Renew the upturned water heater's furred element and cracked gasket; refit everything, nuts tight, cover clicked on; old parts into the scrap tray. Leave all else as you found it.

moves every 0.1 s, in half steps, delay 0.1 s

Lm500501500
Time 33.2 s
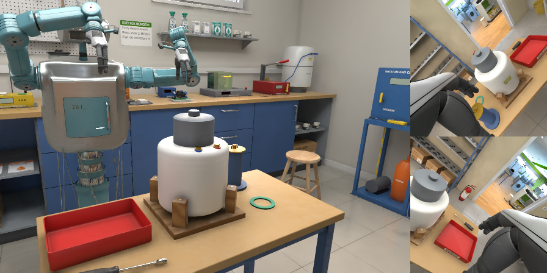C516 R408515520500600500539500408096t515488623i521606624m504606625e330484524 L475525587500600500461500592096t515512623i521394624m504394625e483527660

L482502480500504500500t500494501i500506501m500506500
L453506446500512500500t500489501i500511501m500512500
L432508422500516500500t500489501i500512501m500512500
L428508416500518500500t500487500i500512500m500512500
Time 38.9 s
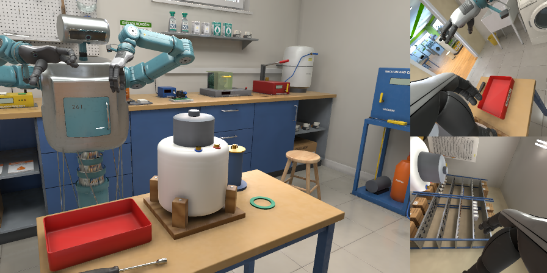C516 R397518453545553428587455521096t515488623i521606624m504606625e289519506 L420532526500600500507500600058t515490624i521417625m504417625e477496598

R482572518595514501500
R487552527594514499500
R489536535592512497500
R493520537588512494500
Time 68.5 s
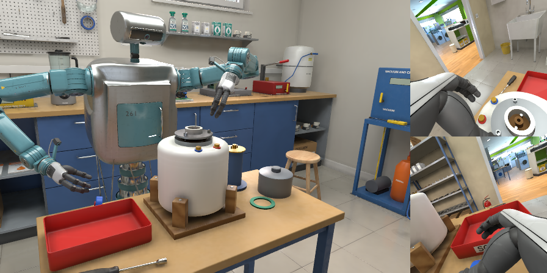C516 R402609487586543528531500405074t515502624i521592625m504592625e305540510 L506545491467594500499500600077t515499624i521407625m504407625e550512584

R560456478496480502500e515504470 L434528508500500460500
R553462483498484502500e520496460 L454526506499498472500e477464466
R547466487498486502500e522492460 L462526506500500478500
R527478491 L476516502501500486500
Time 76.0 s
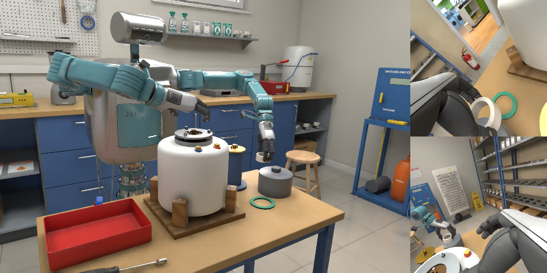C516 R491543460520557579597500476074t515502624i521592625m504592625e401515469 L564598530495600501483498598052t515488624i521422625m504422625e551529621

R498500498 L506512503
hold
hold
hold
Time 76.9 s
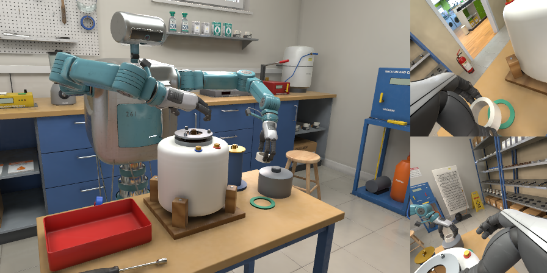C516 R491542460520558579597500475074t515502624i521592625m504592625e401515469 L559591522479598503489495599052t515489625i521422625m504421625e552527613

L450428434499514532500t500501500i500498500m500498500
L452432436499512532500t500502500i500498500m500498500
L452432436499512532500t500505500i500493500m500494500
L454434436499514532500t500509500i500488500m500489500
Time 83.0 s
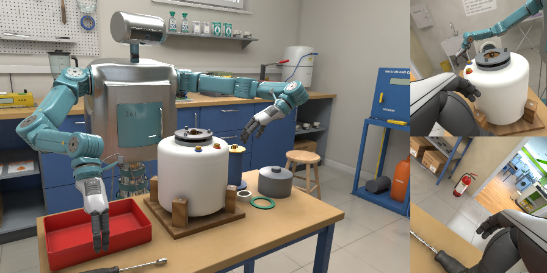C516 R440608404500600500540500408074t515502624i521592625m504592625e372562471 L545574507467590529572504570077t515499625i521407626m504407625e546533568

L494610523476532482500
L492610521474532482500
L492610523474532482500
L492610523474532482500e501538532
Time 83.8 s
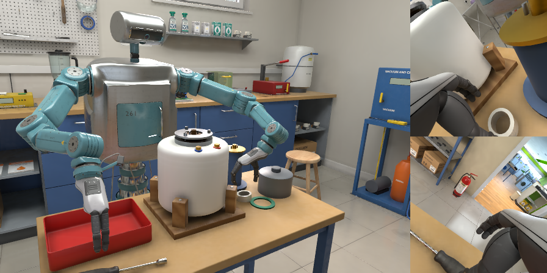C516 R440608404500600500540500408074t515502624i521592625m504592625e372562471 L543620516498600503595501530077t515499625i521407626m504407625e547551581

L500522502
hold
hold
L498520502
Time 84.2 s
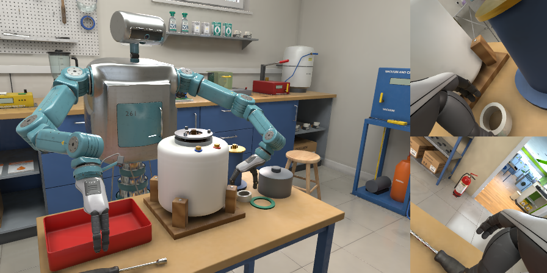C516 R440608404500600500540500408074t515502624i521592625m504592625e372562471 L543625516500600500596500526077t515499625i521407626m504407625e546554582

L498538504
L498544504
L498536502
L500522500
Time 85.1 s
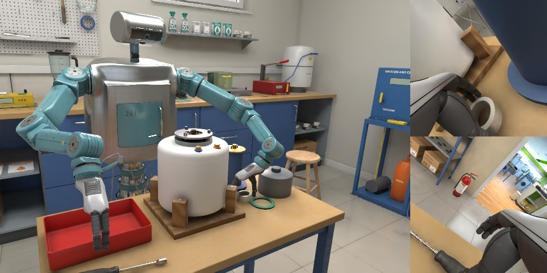C516 R440608404500600500540500408074t515502624i521592625m504592625e372562471 L543634517500600500596500527076t515499625i521408626m504408625e544559579

Lt500496500i500504500m500505500
Lt500496500i500504500m500505500
Li500504500m500505500
Lt500496500i500504500m500505500
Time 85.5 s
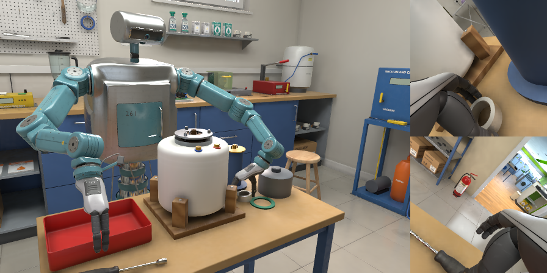C516 R440608404500600500540500408074t515502624i521592625m504592625e372562471 L543634517500600500596500527065t515494625i521413626m504414626e544559579

Li500505500m500505500
Lt500496500i500505500m500505500
Lt500496500i500505500m500505500
Lt500496500i500505500m500506500
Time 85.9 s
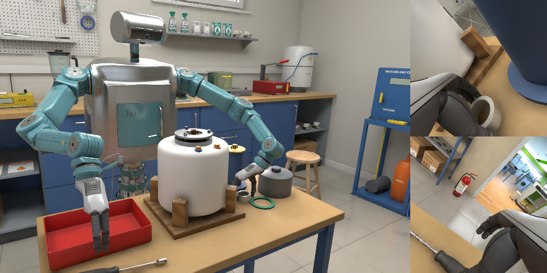C516 R440608404500600500540500408074t515502624i521592625m504592625e372562471 L543634517500600500596500527057t515491625i521418626m504420626e544559579

Lt500501500i500501500m500501500
Lt500490499i500505499m500503499
Lt501479497i499511498m500506498
L500498500t501471495i499516497m500509497
L500482500t501474496
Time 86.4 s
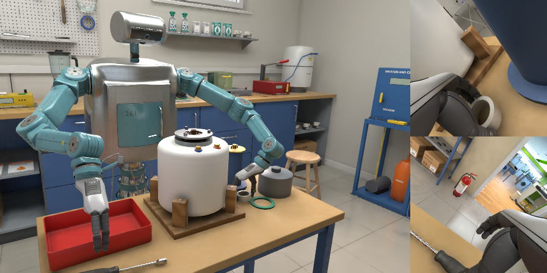C516 R440608404500600500540500408074t515502624i521592625m504592625e372562471 L543634517500600500596500527053t516489624i521421625m504421625e544559579

L500466500t501472495i500518497m501512497
L500458500
L500460500m501511498e513476513
L500476500
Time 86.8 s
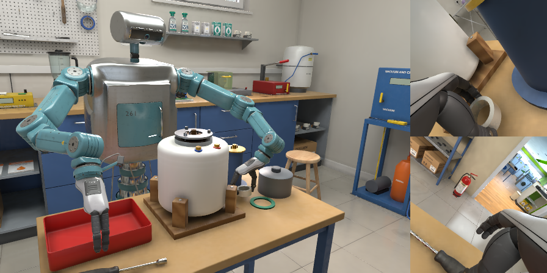C516 R440608404500600500540500408074t515502624i521592625m504592625e372562471 L543627517500600500596500527052t515489624i522422625m504422625e546556582

L500492500
hold
hold
L517482510500470502500
L534464521500440504500
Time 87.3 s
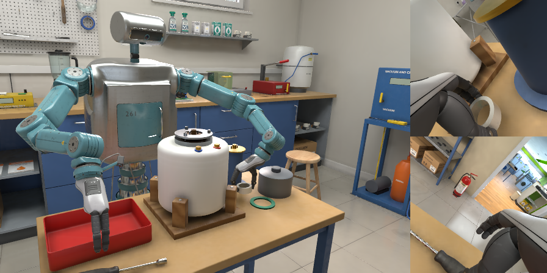C516 R440608404500600500540500408074t515502624i521592625m504592625e372562471 L543625517500600500596500527052t515489624i522422625m504422625e547554582

L543454528498426504500
L543454526498424504500
L543456526499424506500e508460588
L541456526499426506500e504456580
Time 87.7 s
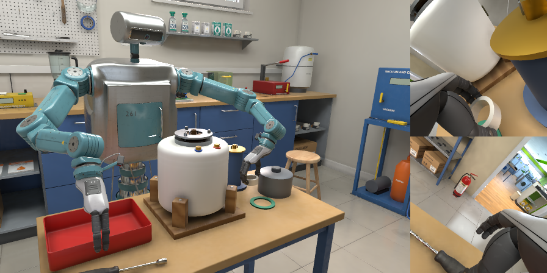C516 R440608404500600500540500408074t515502624i521592625m504592625e372562471 L551617521498600499573503569052t515489624i522422625m504422625e551549600

L541456528499426506500
L543458528498426504500
L543460528498426504500t503472495i498517497
L541464526496428504500
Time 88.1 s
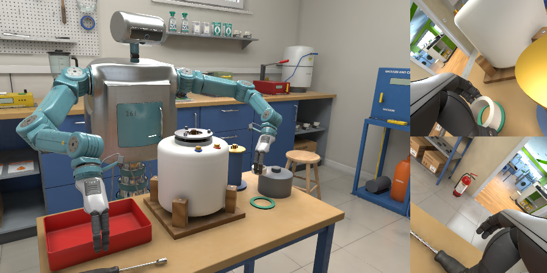C516 R440608404500600500540500408074t515502624i521592625m504592625e372562471 L560608527495600496526505596052t515489624i522422625m504422625e551540616

L532480521496442504500
L521498514498460502500
L511506507500480502500
hold
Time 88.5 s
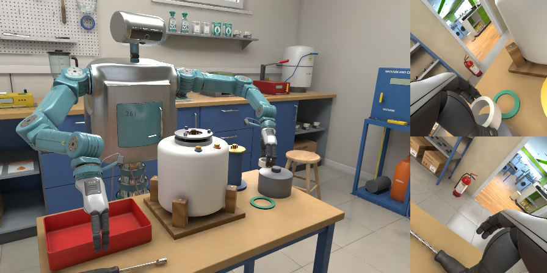C516 R440608404500600500540500408074t515502624i521592625m504592625e372562471 L567603531496600492485508599052t516489624i521422625m504422625e549535625

hold
hold
R500512500t500506500i500495500m500495500 L502508498
R500524500t500512500i500489500m500489500 L504516496
R500530500t500513500i500489500m500488500 L502526496
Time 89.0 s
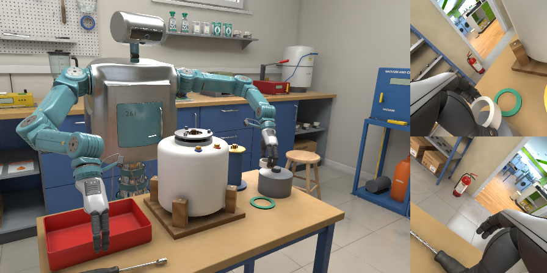C516 R440608404500600500540500408073t515503624i521591625m504591625e372562471 L568604531495600492482507598052t516489624i521422625m504422625e549536625

R502530500498502500500t500501500i500499500m500497500 L502530498
R502542500t501514499i500492499m500496499 L500534500
R502550500t499500500i500498500m500497500 L500532500
R498536500t500503500i500495500m500495500 L500522500
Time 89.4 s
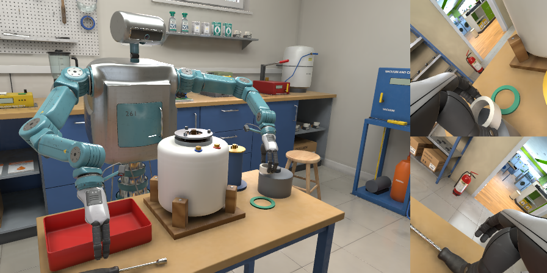C516 R440616404500600500539500408054t515513624i521582625m504582625e374565473 L568611531495600492482507598052t516489624i521422625m504422625e550538623

Rt501514498i500490499m500493499 Lt500471495
R500502500t503533491i500478495m500488497
Rt500498500i500501500m500501500
Rm500504501
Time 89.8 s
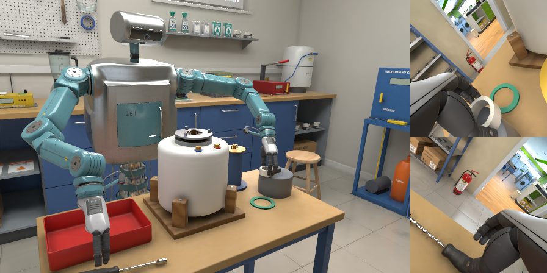C516 R440620404500600499539499408027t516529623i521569624m504573624e374566474 L568612530496600491482508598052t516489624i521422625m504422625e550539622

R502500500
hold
hold
R500506500 L498506502
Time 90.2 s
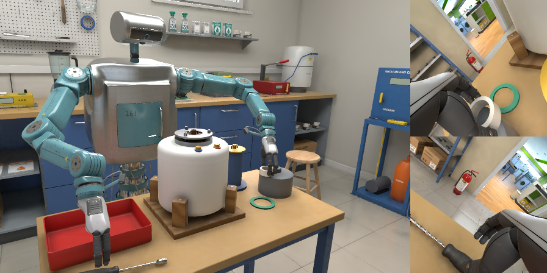C516 R440620404500600499539499408044t515517624i521577625m504577625e375566474 L568612530496600491482508598052t515489624i521422625m504422625e550539622

R500536500
R502568500
R502572500500502500500
R500558500
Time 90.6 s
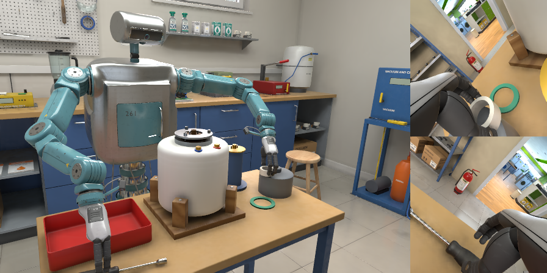C516 R440627404500600500539500408046t515516624i521577625m504577625e377568475 L568612530496600491482508598052t515489624i521422625m504422625e550539622

R500532500500500500500
R500512500
hold
Rt500503500i500497500m500497500
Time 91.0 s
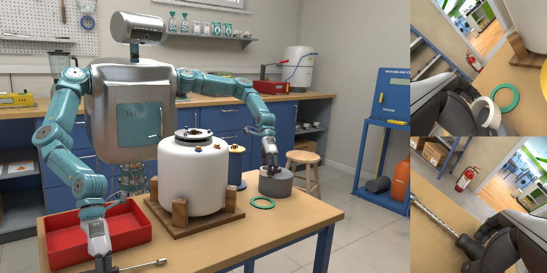C516 R440635404500600500539500408046t515516624i521577625m504577625e380571476 L568612530496600491482508598052t515489624i521422625m504422625e550539622

Rt500505500i500495500m500495500
Rt500505500
Rt500504500i500495500m500495500
Rt500504500i500495500m500495500
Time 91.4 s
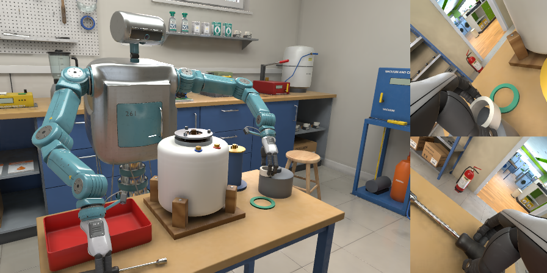C516 R440635404500600500539500408037t515521624i521573625m504573625e380571476 L568612530496600491482508598052t515489624i521422625m504422625e550539622

Ri500495500m500495500
Rt500504500i500495500m500495500
Rt500504500i500495500m500495500
Rt500499500i500495500m500501500
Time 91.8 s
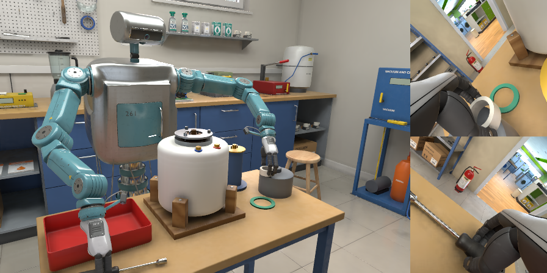C516 R440635404500600500539500408028t515524624i521567625m504568625e380571476 L568612530496600491482508598052t515489624i521422625m504422625e550539622

Ri500495500m500501500
Rt500505499i500498499m500497499
Rt501518496i500492497m500493498
Rt502528492i500487495m500490497
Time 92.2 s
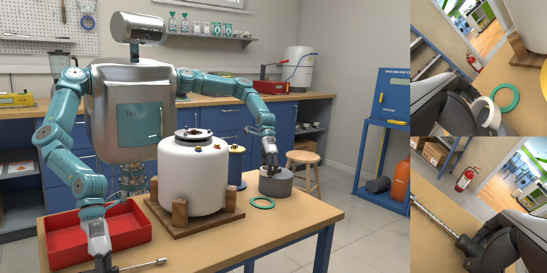C516 R440635404500600500539500408027t515523624i521564625m504567625e380571476 L568612530496600491482508598052t515489624i521422625m504422625e550539622

Rt503529490i499483494m500490496
R500496498i499483494m501489496
R500480498
R502466500
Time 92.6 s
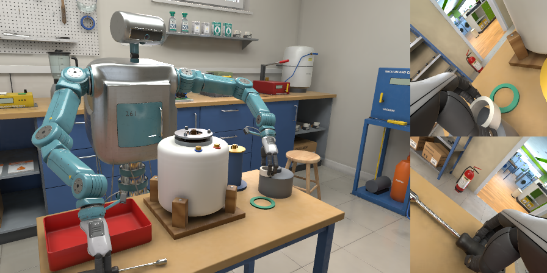C516 R440635404500600500539500408023t516527624i521564625m504566625e380571476 L568612530496600491482508598052t515489624i521422625m504422625e550539622

R502472500t502526491
hold
hold
hold
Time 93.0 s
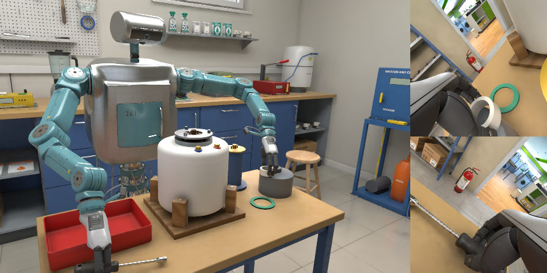C516 R440630404500600500539500408023t516527624i521564625m505567625e378569476 L568612530496600491482508598052t515489624i521422625m504422625e550539622

Lt503472495
hold
R500498500
hold
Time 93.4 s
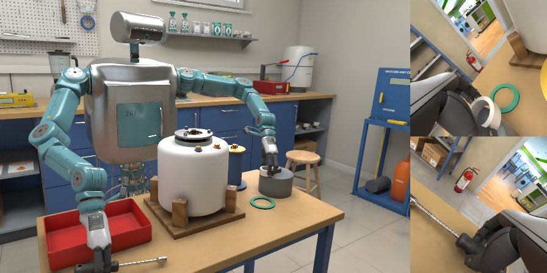C516 R440630404500600500539500408023t516527624i521564625m505567625e378569476 L568612530496600491482508598052t515489624i521422625m504422625e550539622

hold
Lt501485498i500509499m500505499
Lt499500500i500501500m500501500
Lt500501500i500499500m500499500
Lt500501500i500498500m500498500
Lt500501500i500497500m500497500
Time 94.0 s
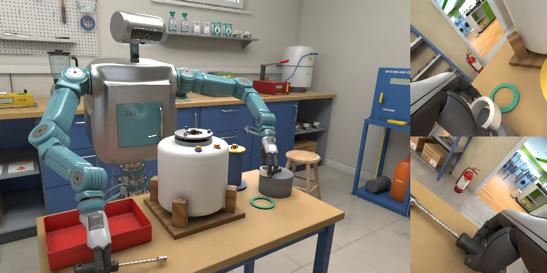C516 R440630404500600500539500408023t516527624i521564625m505567625e378569476 L568613530496600491482508598055t515491624i521421625m504422625e550539622

Lt501502500i500497500m500497500
Lt501508500i500491500m500490500
Lt501512500i500489500m500488500
Lt501512500
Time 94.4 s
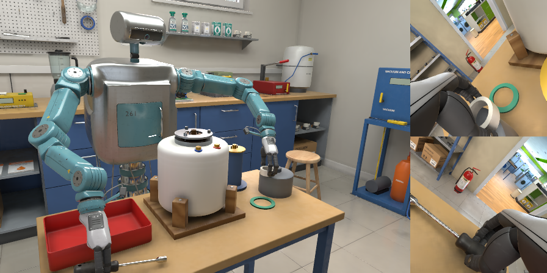C516 R440630404500600500539500408023t516527624i521564625m505567625e378569476 L568613530496600492482507598064t515494624i521414625m503415625e550539622

Lt501510499m501496500
hold
Lt500504499
L498484502t500502500
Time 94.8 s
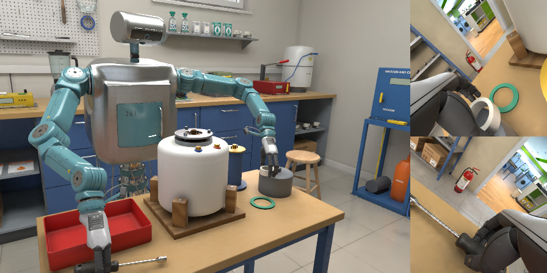C516 R440630404500600500539500408023t516527624i521564625m505567625e378569475 L568613530496600492482507598080t515503624i521408625m504408625e550539622

L500444502t500501500
L491416487499502506500t500496500
L470416461502508518500t500494500
L456426442503514528500
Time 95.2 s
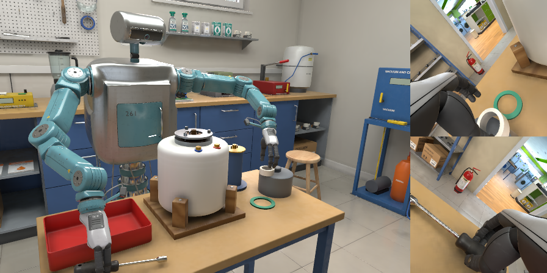C516 R440630404500600500539500408023t516527624i521564625m505567625e378569476 L566601529492599492483507598080t515503624i521408625m504408625e549536624

L454430434503516532500e516498440
L452430436503516532500e514498436
L452428436503514530500e512500433
L452430436503514532500e509502425
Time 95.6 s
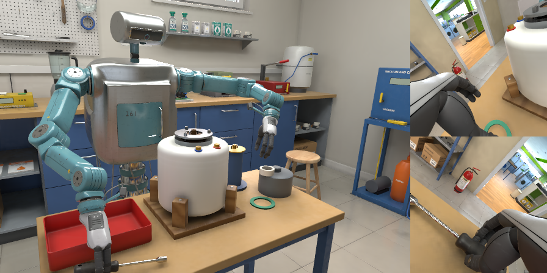C516 R440630404500600500539500408023t516527624i521564625m505567625e378569475 L555586516470595497494501600076t516499624i521408625m504408625e552536612

L452430434501514532500e506498419
L452432436501514532500
L452432436503514530500
L452432436503516530500
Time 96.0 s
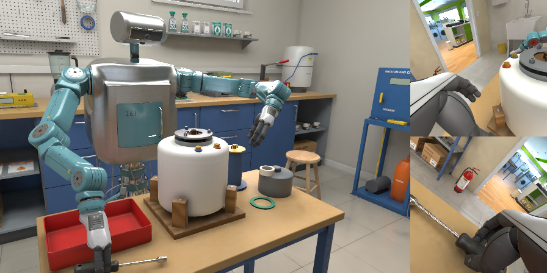C516 R440630404500600500539500408023t516527624i521564625m505567625e378569475 L544570503449586503504499600076t516499624i521408625m504408625e553536596

L452432434503516530500
L452432434503514532500
L450432436503514532500
L450434436501514530500
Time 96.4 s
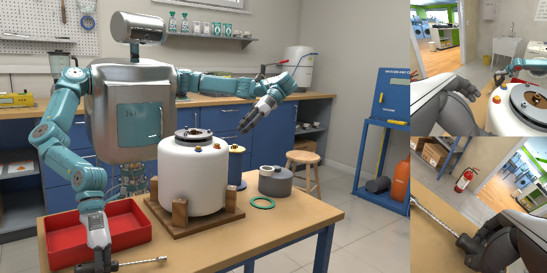C516 R440630404500600500539500408023t516527624i521564625m505567625e378569476 L532555490432572512516498599076t516499624i521408625m504408625e549534576

L450434434501514530500
L461448449502512524500
R500500500t501526491m500488495 L482474476
L497494494
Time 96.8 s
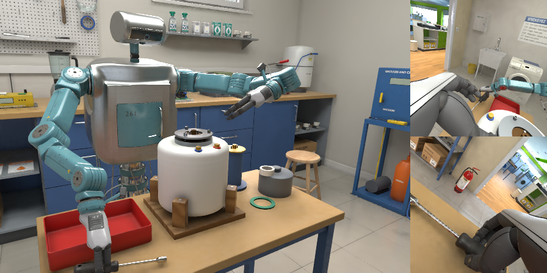C516 R440630404500600500539500408023t516527624i521564625m505567625e378569476 L522543478421558521526500597076t516499624i521408625m504408625e539530556

hold
hold
R507466513494486505500 L470460501488516483500t500495500i500504500m500503500
R517430529487468509500 L440418504475532466500t500489500i500510500m500508500e491444495
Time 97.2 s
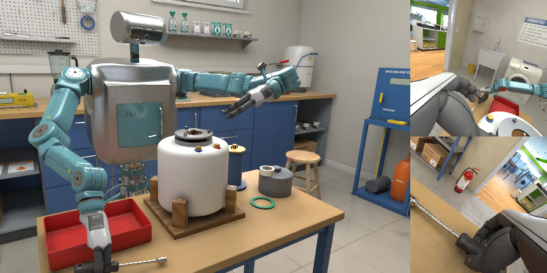C516 R440630404499600499539500408023t516527624i521564625m504566625e378569476 L522542478422559521526500596076t515499624i521408625m504408625e538529554

R522414542481452514500e454474484 L424394507468538457500t500486500i500513500m500512500e485422491
R527418552478442518500e458470484 L424398507468538455500t500488500i500512500m500512500
R532418557476436518500 L426400505468540457500t500497500i500502500m500501499
R530418557476434518500 L426400505470540457500t500490499i500506499m500502499
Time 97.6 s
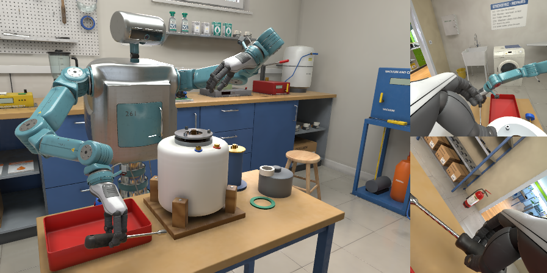C516 R445612413491598483570494429023t516527624i521564625m504566625e369565473 L508522480450584522554510584049t516485624i521421625m504420625e535515552

R528418558476434518500 L424400507470538457500t499498500i500502500m500503500
R528418558475436516500 L425402509470538457500t500495500i500505500m500504500
R527418556473436513500 L427404511470540457500t501487498i500510499m500507499
R527418556473436507500 L431410509470538461500t500501500i500500501m499500500
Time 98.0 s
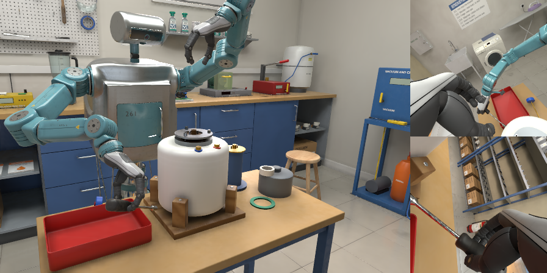C516 R452595424492591460595495470023t516527624i521564625m504566625e364558470 L494501481484598510578506563042t515481624i521425625m505422625e522498547

R525418556472436501500 L454444506482524476500t500504501m500500501
R523420554472436497500 L484480504493508491500i500494501m500499501
R525420552471436493500
R525420552471436491500 L502500498
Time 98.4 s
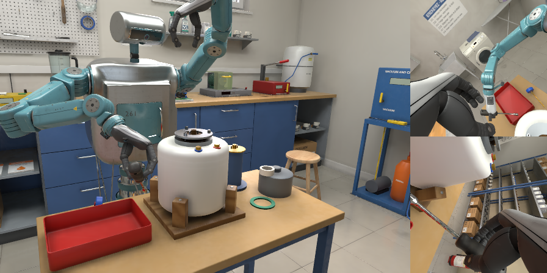C516 R458578435515581443598494517023t516527624i521564625m504566625e359552469 L486492482500600500586500551043t515482624i521424626m504423625e511488546

R521418552471436489500e480464496
R521418550473436487500e485466495 L498500500
R523420548476436482500
R522422546478436480500
